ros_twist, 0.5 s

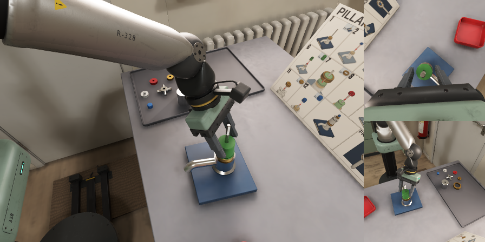R 674 -58 127, 28 -34 -90, -77 -64 0, 55. Base. Camera 527 -292 530, 13 63 -76, 95 -31 -9

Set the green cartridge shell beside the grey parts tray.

twist: {linear: {x: 0.000, y: 0.001, z: -0.009}, angular: {x: 0.00, y: 0.00, z: 0.00}}
gripper: {position: 0.015}
cmd_vel: {linear: {x: 0.000, y: 0.000}, angular: {z: 0.000}}
